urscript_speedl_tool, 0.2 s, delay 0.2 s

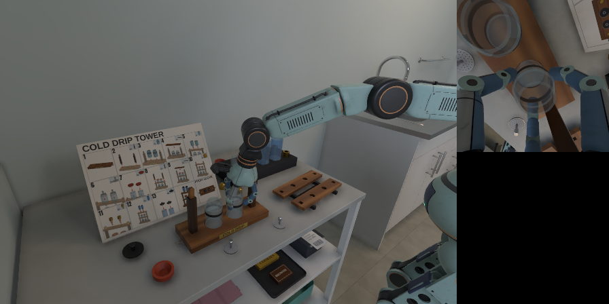R 35 489 672, -18 98 9, 42 0 91, 51, tips 0 -33 146, 29 16 146, -29 17 146. Base. Camera 568, 1 42 91, 100 -3 0

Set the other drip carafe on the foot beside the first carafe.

speedl(in_tool([0.000, 0.000, 0.000, 0.00, 0.00, 0.00]), a=5)
rq_move(151)
set_thumb([0.000, -0.031, 0.003])
set_index([0.027, 0.017, 0.004])
set_middle([-0.028, 0.017, 0.004])
set_base([0.000, 0.000, 0.00])
